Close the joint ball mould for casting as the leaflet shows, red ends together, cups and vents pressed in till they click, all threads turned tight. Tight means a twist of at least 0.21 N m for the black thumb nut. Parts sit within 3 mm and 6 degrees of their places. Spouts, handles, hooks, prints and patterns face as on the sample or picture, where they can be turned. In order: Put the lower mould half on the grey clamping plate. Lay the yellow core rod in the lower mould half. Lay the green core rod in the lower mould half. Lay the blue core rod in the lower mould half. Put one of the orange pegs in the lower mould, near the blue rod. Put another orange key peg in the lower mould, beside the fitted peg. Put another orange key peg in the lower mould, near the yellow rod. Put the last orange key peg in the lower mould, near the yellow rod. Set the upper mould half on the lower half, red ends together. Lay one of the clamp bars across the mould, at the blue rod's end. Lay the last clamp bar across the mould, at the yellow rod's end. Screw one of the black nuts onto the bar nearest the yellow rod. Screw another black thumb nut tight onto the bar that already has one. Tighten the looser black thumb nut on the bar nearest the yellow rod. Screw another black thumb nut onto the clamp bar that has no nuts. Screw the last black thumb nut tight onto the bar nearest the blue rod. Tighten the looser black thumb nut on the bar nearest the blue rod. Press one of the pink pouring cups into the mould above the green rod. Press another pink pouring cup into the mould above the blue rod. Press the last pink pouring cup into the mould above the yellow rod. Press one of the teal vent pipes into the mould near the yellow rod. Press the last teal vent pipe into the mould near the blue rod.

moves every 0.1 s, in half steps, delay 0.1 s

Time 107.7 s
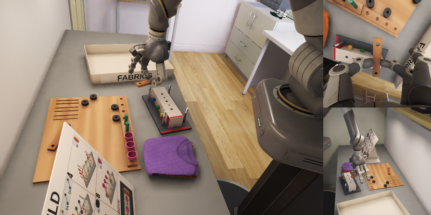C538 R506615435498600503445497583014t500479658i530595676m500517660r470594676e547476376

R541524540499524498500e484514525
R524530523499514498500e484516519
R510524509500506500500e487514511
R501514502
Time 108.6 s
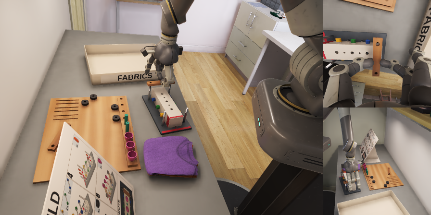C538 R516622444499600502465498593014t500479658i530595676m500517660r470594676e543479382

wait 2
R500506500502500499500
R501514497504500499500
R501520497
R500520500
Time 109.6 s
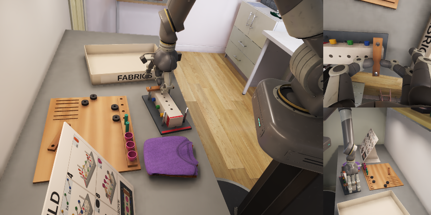C538 R516629444500600503465497593014t500479658i530595676m500517660r470594676e540483383

R500504500
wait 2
Rt500504498m500494498
R500500500t500501500m500499500
Rt500498500m500502500
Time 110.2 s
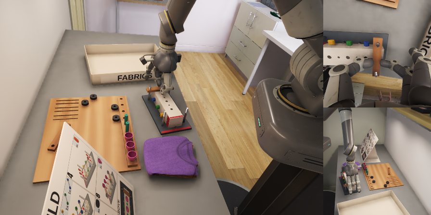C538 R516629444500600503465497593014t500479658i530595676m500517660r470594676e539483384

Rt500497500m500503500
Rt500495500m500505500
Ri500514493m500505500r500514493
Rt500498500i500517491r500517491
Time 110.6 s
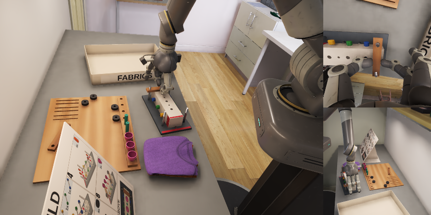C538 R516629444500600503465497593021t500476658i530595676m500520660r470594676e539483384

Ri500517490r500517490
Ri500516489r500516489
Ri500514489r500514489
Ri500511491r500511491
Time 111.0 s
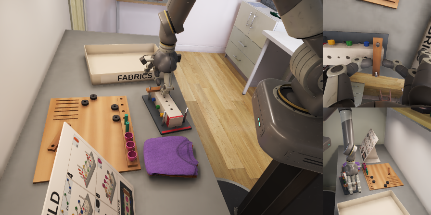C538 R516629444500600503464497593024t500475658i530616664m500523660r470615664e539483384

R500498500r500507495
R500488500
R499474498i500502499
R484464485500512500500
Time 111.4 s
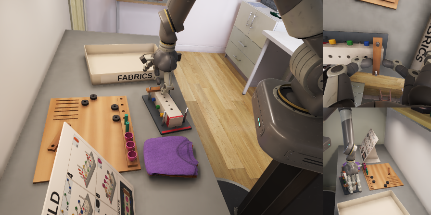C538 R515628444500600503464497593025t500475658i530624657m500523660r470625657e540483384

R456460463503532501500
R431464443502548499500
R421474434502554499500
R417484433502558499500
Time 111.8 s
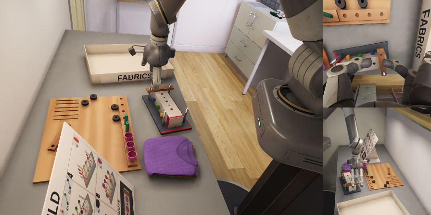C538 R505619435500600504491496600025t500475658i530625657m500523660r470624657e540481372

R414488432502560499500
R414492432502558499500
R416498431503558501500
R419500433501560502500
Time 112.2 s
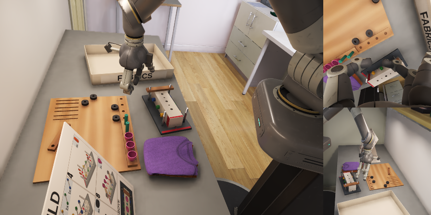C538 R486617420503600506536494593025t500475658i530625657m500523660r470624657e534490353

R416502431500560500500e473564440
R416506431500558500500
R416510431502558499500
R417512433502560499500
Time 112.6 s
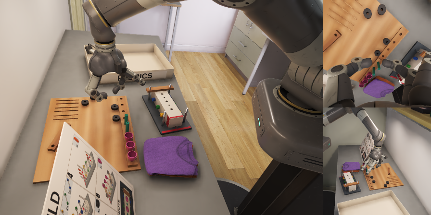C538 R467618404506600505574492567025t500475658i530625657m500523660r470624657e528504340

R417514433500558500500
R418520435501558502500
R420524436501558502500
R423530439500554500500
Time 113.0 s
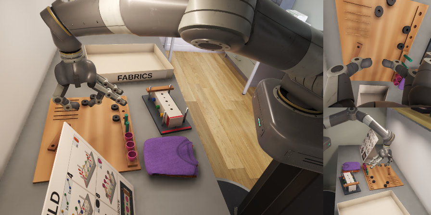C538 R449621389509600503596491527025t500475658i530625657m500523660r470624657e522520335

R430538445498550501500
R443546457499540503500
R462548474499526503500
R480540486499514503500
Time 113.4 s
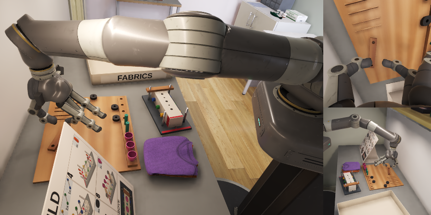C538 R435631377510599500599490493025t500475658i530625657m500523660r470624657e516537338

R493528498
R499516503
hold
hold
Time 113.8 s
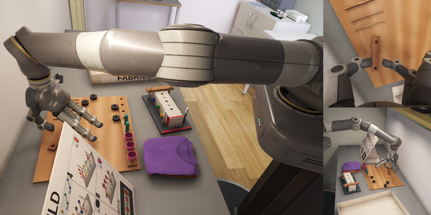C538 R433636376510600499599490489025t500475658i530625657m500523660r470624657e515542339

hold
R499508498
R499518498
R500524500500498500500
R501522502
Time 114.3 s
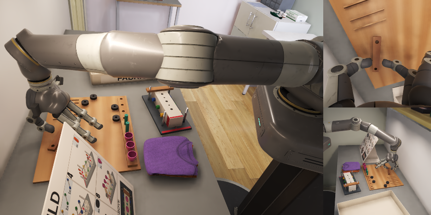C538 R433638376509600499599491489025t500475658i530625657m500523660r470624657e515543340

R500516500500500500500
R500510500
R500504500
hold
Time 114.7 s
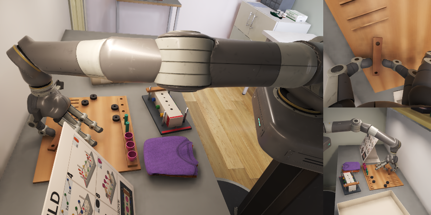C538 R433642376510600499599490490025t500475658i530625657m500523660r470624657e514545340

hold
Rt500505500m500495500
hold
Rm500495500
Rt500504500m500495500
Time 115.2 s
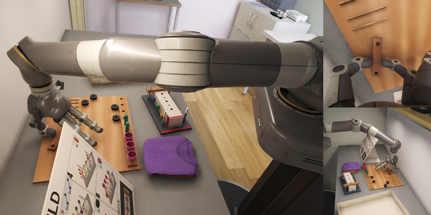C538 R433642376509600499599490490017t500478658i530625657m500519660r470624657e514545340

Rt500503500m500495500
Rt500499499m500499499
Rt500501498i500498501m500495497r500498501
Rt500504496i500495505m500491494r500494505
Rt500507496i500492507m500489494r500493506
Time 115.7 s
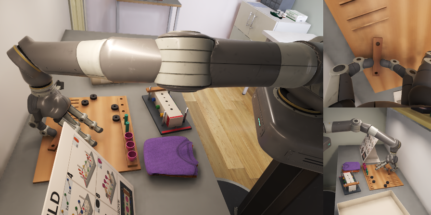C538 R433642376509600499599490490014t500479658i530624657m500517660r470624658e514545340

Ri500492506r500492506
R500490500t500508496i500492506m500488494r500492506
R500474500i500492506r500492506e500494496
R510452503500494500500i500492505r500492505
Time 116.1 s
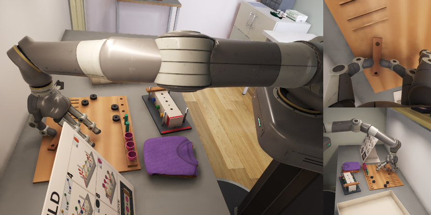C538 R433641376510600499599490490014t500479658i530615665m500516660r470615665e514545340

R529432508500482500500i500492505r500492505
R553424516500468500500i500492505r500492505
R575436523501456502500i500492505r500492505
R590452528501446502500i500492504r500492505
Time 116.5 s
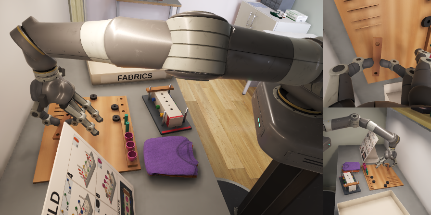C538 R439628378509600500600491504014t500479658i530606671m500516660r470606671e518533334

R599462529500442500500
R601470530500440500500
R602478532500438500500i500496502
R604482531501438497500e549420499
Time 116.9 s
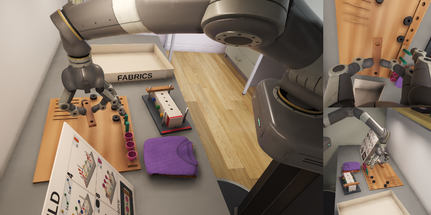C538 R460619384505600503589494545014t500479658i530598675m500516660r470598675e529512327

R605484533501438497500e549422509
R604488531500438500500e550420524
R604492531497440499500
R605492533499438498500
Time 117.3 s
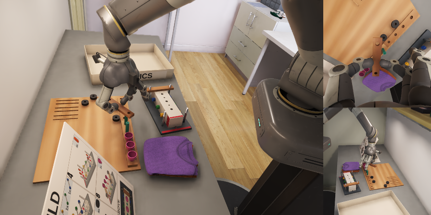C538 R483616391502600505558495581014t500479658i530595676m500516660r470598676e541493330

R603494534499438498500
R604498531497440499500
R603502534497440499500
R599504531499440498500
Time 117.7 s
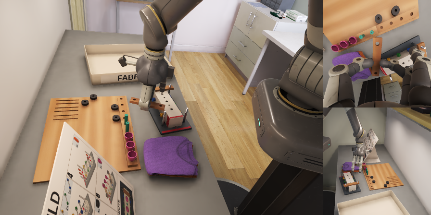C538 R506615398500600504514496599014t500479658i530595677m500516660r470598676e552476343

R594506528499444498500
R578514524499454498500
R551524517499468498500
R529528508499482498500
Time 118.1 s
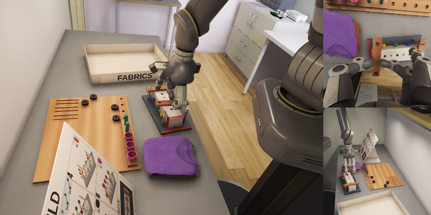C538 R526616404498600502472497596014t500479658i530595677m500516660r470598676e562467358

R512524504
R503516501
hold
hold
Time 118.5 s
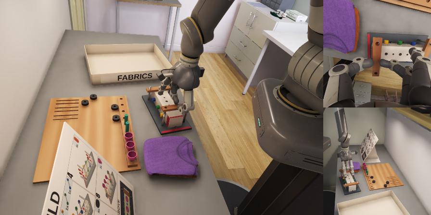C538 R530622406499600502465498594014t500479658i530595677m500516660r470598676e559468362

hold
hold
hold
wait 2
R501508502
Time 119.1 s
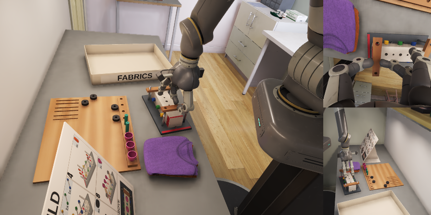C538 R530622406499600502465498594014t500479658i530595677m500516660r470598676e559468362

R501516504503498501500
R501520502
R502520499
R502520499
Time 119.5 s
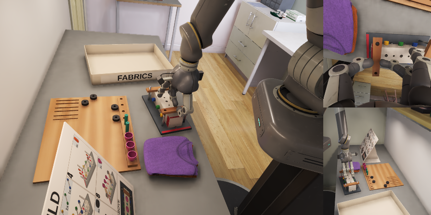C538 R530625406499600503464497593014t500479658i530595677m500516660r470598676e557469363

R500520500m500489495
R500516500
R500510500
hold
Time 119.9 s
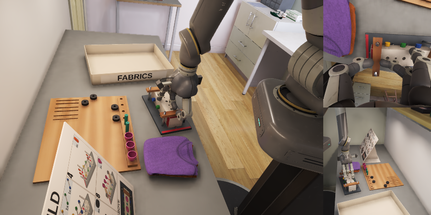C538 R530629406498600504464496593014t500479658i530595676m500517660r470598676e553471366

hold
hold
R500500500500500500500
hold
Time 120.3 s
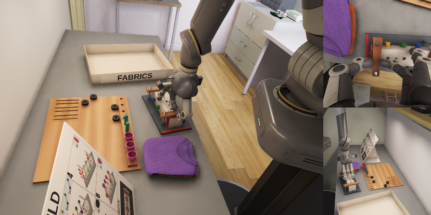C538 R530629406498600504464495593014t500479658i530596676m500517660r470598676e553471366

hold
hold
Rt500505497m500493497
R500502500497500499500t500501500m500499500
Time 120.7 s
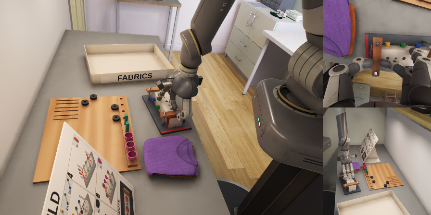C538 R530629406498600504464495593014t500479658i530595676m500517660r470598676e553471366

Rt500499500m500501500
R501502502497500499500t500497500m500503500
Rt500495500m500504500
Rt500493500i500505497m500508500r500505497
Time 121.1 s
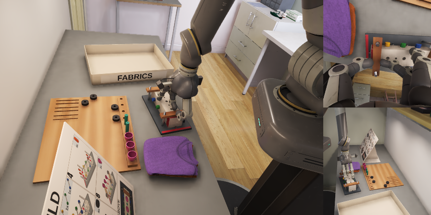C538 R530629406498600504464496593017t500478658i530596676m500518661r470598675e553471367

Ri500508496r500512493
Ri500522487r500518489
Ri500519488r500516489
Ri500518487r500512491
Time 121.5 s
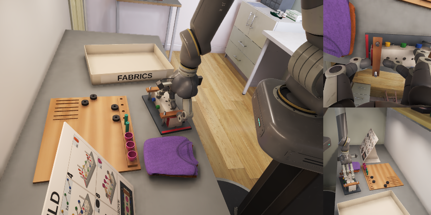C538 R530629406498600503464496593029t500472658i530610669m500525661r470612668e553471367

Ri500511491
hold
hold
R500498500t500501500r500505496
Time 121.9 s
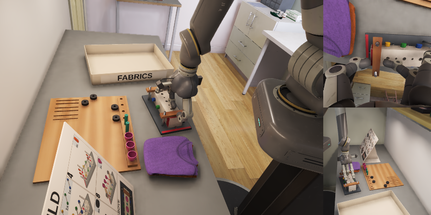C538 R530629406498600503464497593030t500472658i530624658m500525661r470616664e553471367

R500492500i500501499
R498480501r500505496
R486468503500498500500r500505496
R458460514500490500500r500504496
